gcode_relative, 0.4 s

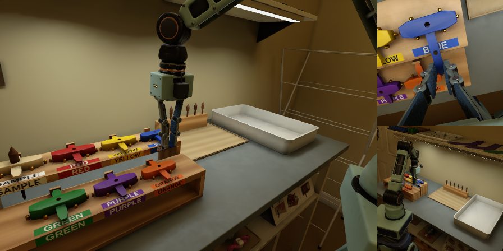R 531 65 161, 0 0 -100, -35 -94 0, 15. Base. Camera 224 499 409, 46 -81 -36, -85 -52 7

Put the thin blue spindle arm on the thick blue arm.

G91 G1 X23.5 Y-8.7 Z0.0 A0.0 B0.0 C0.0 S0.0
